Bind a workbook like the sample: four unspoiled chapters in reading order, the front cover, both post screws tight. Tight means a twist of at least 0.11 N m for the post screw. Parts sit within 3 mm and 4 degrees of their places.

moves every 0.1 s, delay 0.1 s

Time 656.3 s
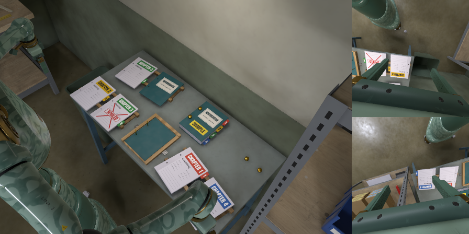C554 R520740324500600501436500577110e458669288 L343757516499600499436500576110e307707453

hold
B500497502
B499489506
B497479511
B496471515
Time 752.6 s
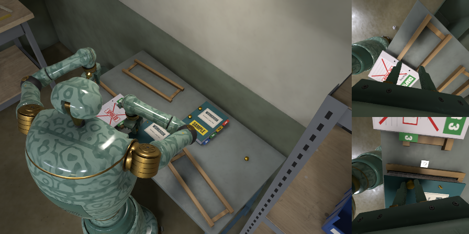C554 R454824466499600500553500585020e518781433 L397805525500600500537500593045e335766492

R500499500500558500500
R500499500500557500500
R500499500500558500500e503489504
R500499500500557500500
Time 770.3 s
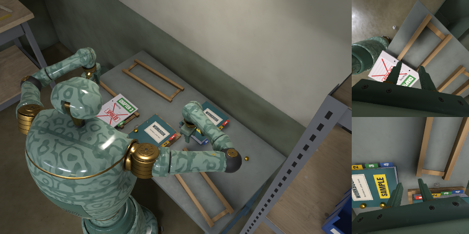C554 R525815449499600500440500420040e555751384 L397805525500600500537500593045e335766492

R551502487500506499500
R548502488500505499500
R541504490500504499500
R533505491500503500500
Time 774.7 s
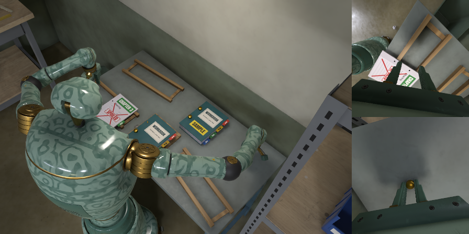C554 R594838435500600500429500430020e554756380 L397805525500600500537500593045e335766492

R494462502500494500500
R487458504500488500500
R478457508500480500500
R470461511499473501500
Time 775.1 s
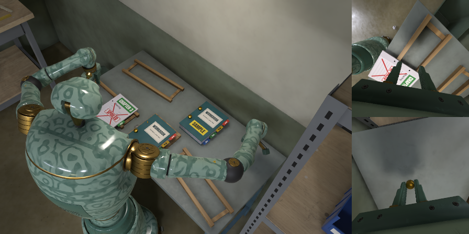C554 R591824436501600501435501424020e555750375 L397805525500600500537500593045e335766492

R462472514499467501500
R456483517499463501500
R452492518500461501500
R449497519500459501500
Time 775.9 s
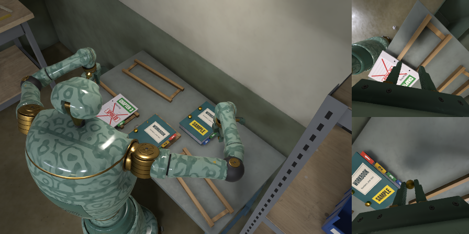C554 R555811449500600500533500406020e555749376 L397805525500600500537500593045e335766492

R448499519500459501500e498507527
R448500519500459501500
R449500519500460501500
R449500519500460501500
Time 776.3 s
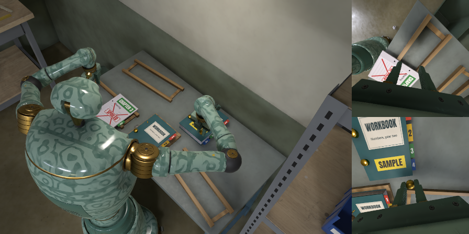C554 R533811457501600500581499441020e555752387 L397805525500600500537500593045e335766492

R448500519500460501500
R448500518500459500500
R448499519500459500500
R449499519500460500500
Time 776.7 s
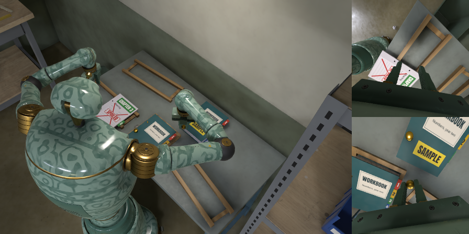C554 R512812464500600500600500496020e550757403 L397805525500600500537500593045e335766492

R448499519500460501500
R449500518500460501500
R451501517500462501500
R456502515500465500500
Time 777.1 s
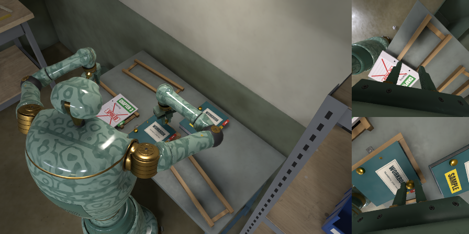C554 R490812472500600499585500553020e541762421 L397805526500600500537500593045e335766492

R463503513501470500500
R470505510501476501500
R477506508500481501500
R483505506500485500500
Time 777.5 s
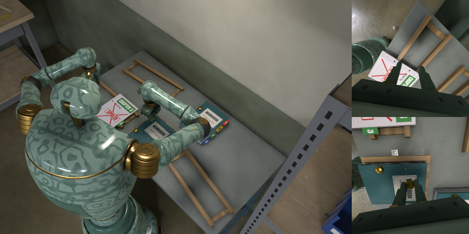C554 R474813478500600500553500585020e530766432 L397805526500600500537500593045e335766492

R490503503500491500500
R496501501
hold
hold
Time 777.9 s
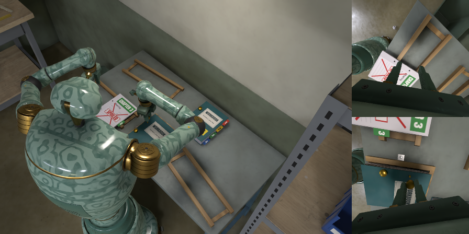C554 R469815480500600499540500591020e526768435 L397805526500600500537500593045e335766492

hold
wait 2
R500500500
R499503500501500500500
R498505500
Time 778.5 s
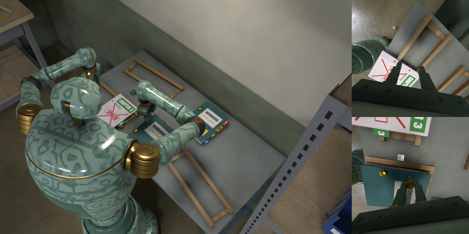C554 R469815480500600500541500591020e526768435 L397805526500600500537500593045e335766492

R498505500
R499505500
R499505500
R499505500
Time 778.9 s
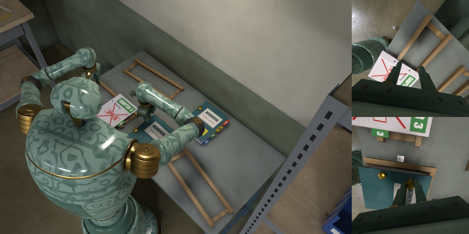C554 R469817480500600500541500591020e525770435 L397805526500600500537500593045e335766492

R499505500
R500505499
R500505499
R500505499
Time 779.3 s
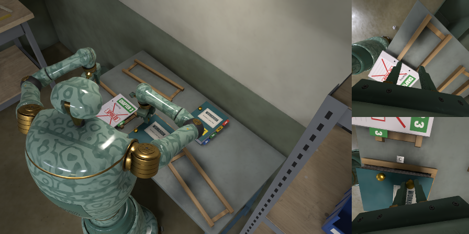C554 R468820480500600500541499591020e524771434 L397805526500600500537500593045e335766492

R500505500
R500505500
R500505500
R500505499
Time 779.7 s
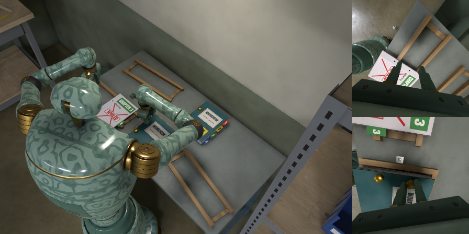C554 R468822480500600500541500591020e524773434 L397805526500600500537500593045e335766492

R500505499
hold
R500501499
R500499499
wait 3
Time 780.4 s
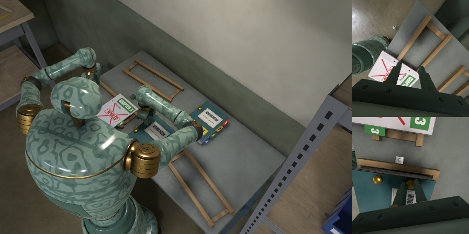C554 R468824480500600501541500591020e524774433 L397805526500600500537500593045e335766492

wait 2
R500500499500523500500
R500500499500546500500
R500500500500556500500
R501500500500557500500
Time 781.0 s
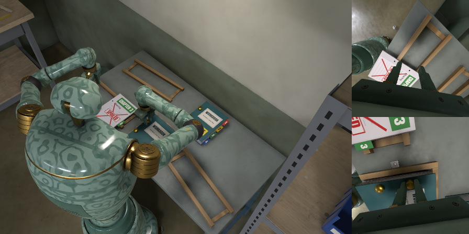C554 R468824480500600500574500567020e524772434 L397805525500600500537500593045e335766492

R501500500501558500500
R501500500501558500500
R501500500501558500500e502493502
R501500500500558500500
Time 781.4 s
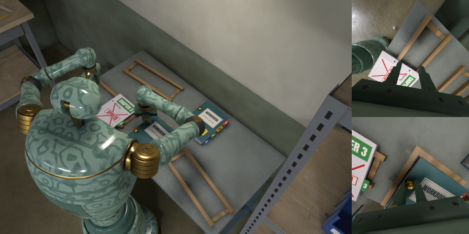C554 R468824480500600500599501489020e525768435 L397805525500600500537500593045e335766492

R502500500500557500500
R502500500500558499500
R502500500500558499500
R502500500501558499500
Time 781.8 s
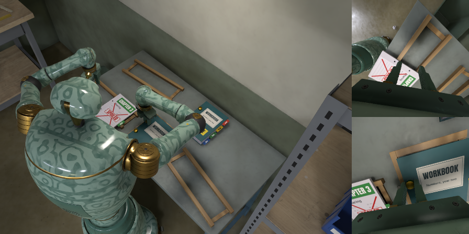C554 R468824480499600500559500419020e526764436 L397805526500600500536500593045e335766492

R503500500501558499500e501493502
R503500500500557500500
R503500499500557500500
R503500499500558499500
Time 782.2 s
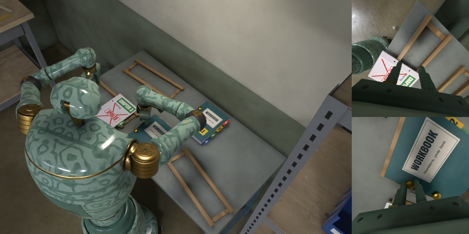C554 R468824480499600500480500402020e526761437 L397806526500600500536500593045e335766492

R503500499500558499500
R502499499500557499500
R502499498500558499500
R502499498500557500500
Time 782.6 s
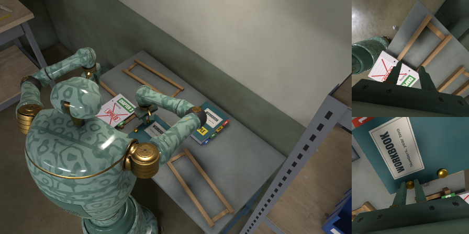C554 R468824481500600500414500450020e526757439 L397806526500600500537500593045e335766492

R502499498500557500500e500493501
R502499498500558500500
R501499498500558500500
R501499498500557500500
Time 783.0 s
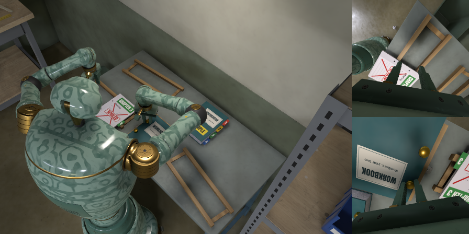C554 R468824481500600501405499530020e526753439 L397805526500600500537500593045e335766492

R501499498500557500500
R500499498500555500500
R500499498500542500500
R500499499500529500500
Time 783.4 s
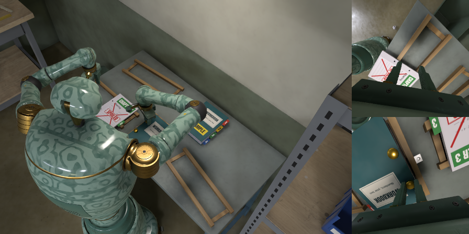C554 R468824480500600500456500590020e526749441 L397805526500600500537500593045e336766492

R500499499500521500500
R500499499500520500500
R497499498500519500500e494484506
R498499499500516500500e487461511
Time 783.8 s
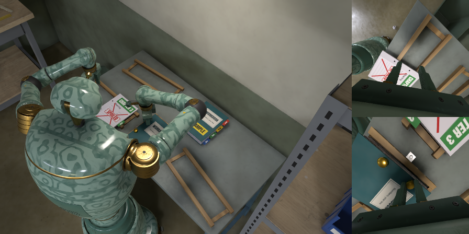C554 R468824480500600500487500599020e525746441 L397805526500600500537500593045e335766491

R500499499500509500500e489464508
hold
hold
R500499499500500500500
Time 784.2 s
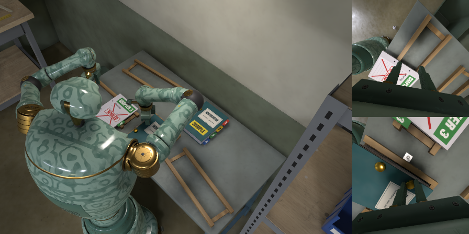C554 R468824480500600500498500600020e522735444 L397805526500600500537500593045e335766492

R500499500500492500513
R500499500500470500500
R500499499500451500500
R500500499500443500500
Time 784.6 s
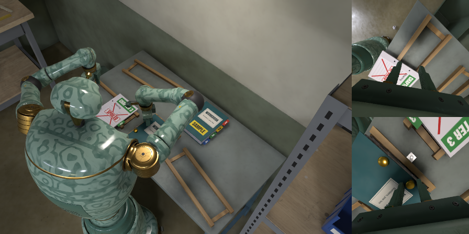C554 R468824480500600500471500596033e522736444 L397805526500600500537500593045e335766492

R500500499500443500500
R500500500500443499500
R500499500500442499500
R500500500500443500500
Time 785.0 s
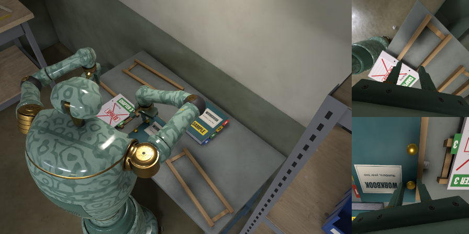C554 R468824480500600500410500543033e524741443 L397805525500600500537500593045e335766492

R500500499500442500500
R500500499500442500500
R500499500500443499500
R500500500499443499500
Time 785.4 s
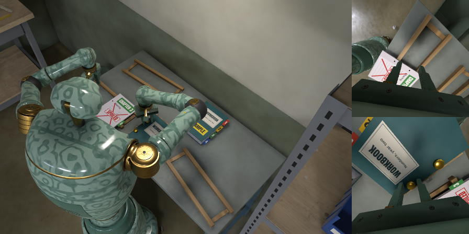C554 R468824480499600501408500461033e526746441 L397805526500600500537500593045e335766492

R500500500499443500500
R500500499500442500500
R500500499500442500500
R500500499500443500500
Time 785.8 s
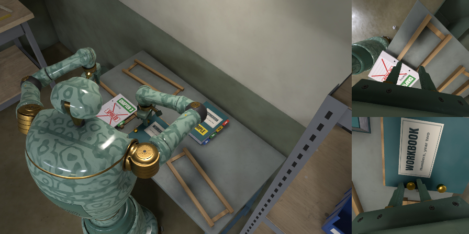C554 R468824480500600500467500406033e526750440 L397805526500600500537500593045e335766492

R500499500500443500500
R500499500500442500500
R500500500500443500500
R500500499500443500500
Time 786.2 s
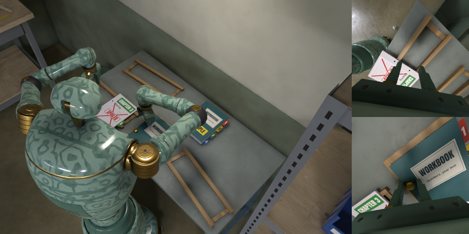C554 R468824480500600500548500412033e526754439 L397805526500600500537500593045e335766492

R500500499500443500500
R500500499500443500500
R500500500500442500500
R500499500500442500500
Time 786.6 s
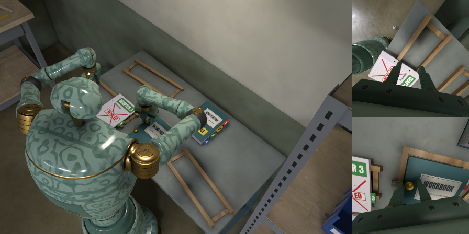C554 R468824480500600500597500476033e527758438 L397805526500600500537500593045e335766492

R500500499500442500500
R500500499500443500500
R500500500500443500500
R499499500500442500500
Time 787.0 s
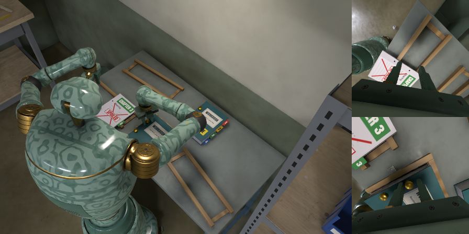C554 R468824480500600500583500556033e526762437 L397805526500600500537500593045e335766492

R500499500500451500500
R500500499500473500500
hold
hold
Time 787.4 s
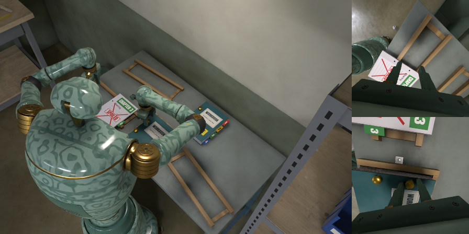C554 R468824480500600500540500591033e526765436 L397805526500600500537500593045e335766492

R499500499500523500467
R499499499500546500500
R499499500501557500500
R499499500501558500500
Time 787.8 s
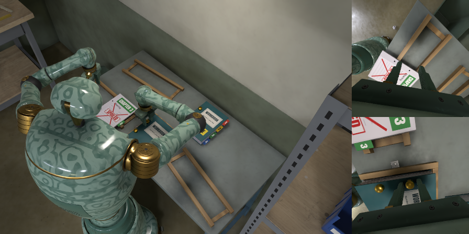C554 R468824480500600500574500567033e526764436 L397805526500600500537500593045e335766492

R499499500500558500500
R499499499500557500500
R500500500500557500500
R500500500500557500500
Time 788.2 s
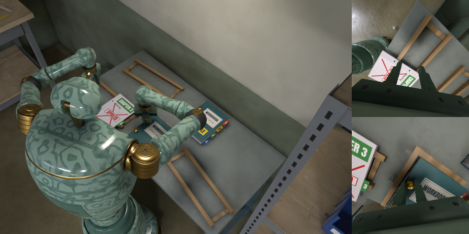C554 R468824480500600500599500489021e526760438 L397805526500600500537500593045e335766492

R501500500501557500500e500494502
R501500500501558500500
R501499500500557500500
R501499500500557500500
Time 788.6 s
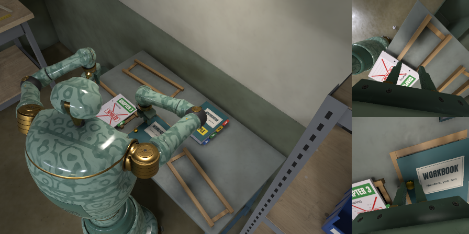C554 R468824480500600500559500419021e526756439 L397805526500600500536500593045e335766492

R501499499500558500500
R501499499501558500500
R501499499501558500500
R501499499500557500500
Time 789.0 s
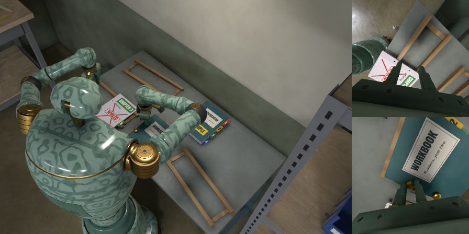C554 R468824480500600500489500401021e526752440 L397806526500600500537500593045e335766492

R501499499500557500500
R501499499500557500500
R501499499500558500500
R501499499500558500500
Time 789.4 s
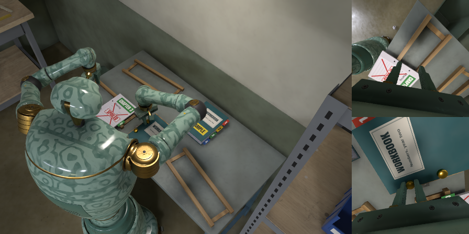C554 R468824480500600500414500449021e526748441 L397805526500600500537500593045e335766492

R501499499500558500500
R501499499500557500500
R501499499500557500500
R500499499500558500500
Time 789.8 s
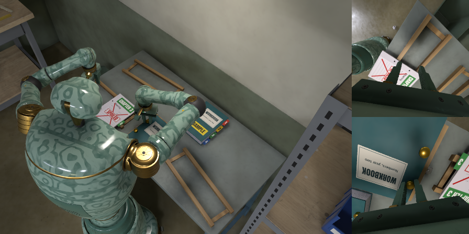C554 R468824480500600500405500530021e524743442 L397805526500600500537500593045e335766492

R500499499501557500500
R500499499501557500500
R500499499500558500500
R500499499500554500500
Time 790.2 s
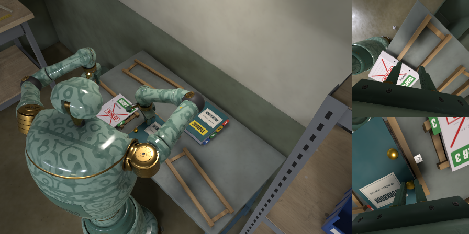C554 R468824480500600500459500591021e523738444 L397805526500600500537500593045e336766492

R500499499500534500500
R500499499500513500500
hold
hold
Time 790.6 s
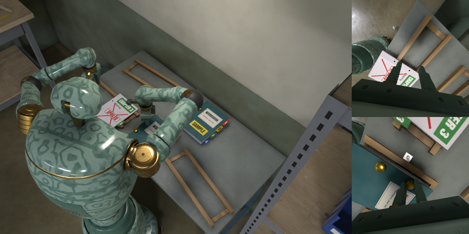C554 R468824480500600500499500600021e521735444 L397805526500600500537500593045e335766492

hold
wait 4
R499499499500477500512
R499499499500454500500
R500499499500443500500
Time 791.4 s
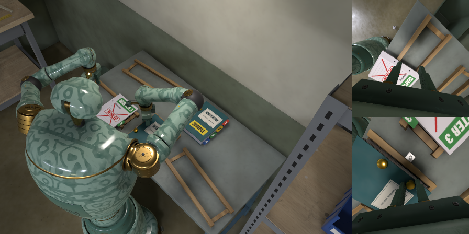C554 R468824480500600500477500597033e522735444 L397805526500600500537500593045e335766492

R500499499500442500500
R500500499500442500500
R500500499500443500500
R500500500500443499500
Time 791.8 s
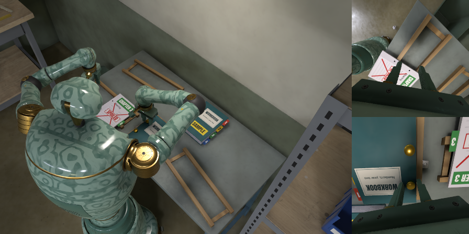C554 R468824480500600500412500548033e524740443 L397805526500600500537500593045e335766492

R500500500500443499500
R500499500500442500500
R500500499499443500500
R500500499500442500500
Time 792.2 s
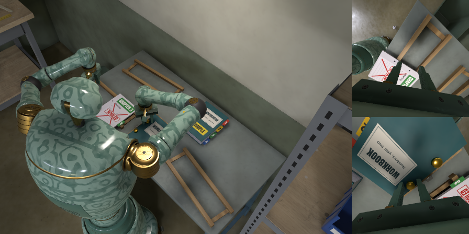C554 R468824480500600501405500467033e525745442 L397805526500600500537500593045e335766492

R499500499500442499500
R499499499500442499500
R499499500500443500500
R500500500500443500500
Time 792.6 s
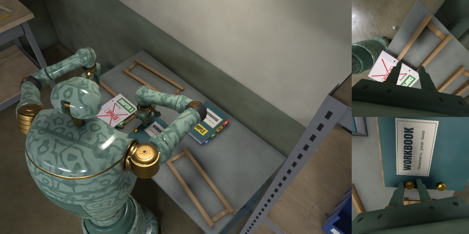C554 R468824480500600500461500408033e526749441 L397805526500600500537500593045e335766492

R501500500500443500500
R500500499500442500500
R500500499500442499500
R500500499500443499500e499513497
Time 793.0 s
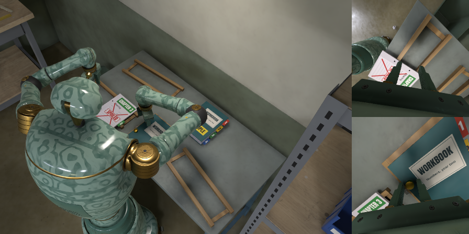C554 R468824480499600500542501409033e527754439 L397805526500600500537500593045e335766492

R499500500500443500500
R500500500499443500500
R500500499500442500500
R499499499500442500500
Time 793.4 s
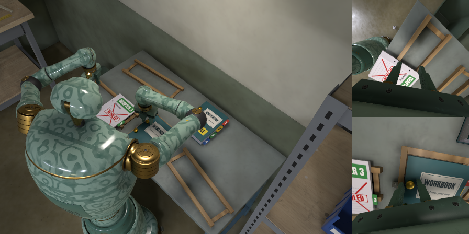C554 R468824480500600500595500470033e526759438 L397805526500600500537500593045e335766492

R500500499500443500500
R500499500500443500500
R500500500500443500500
R499500500500443500500
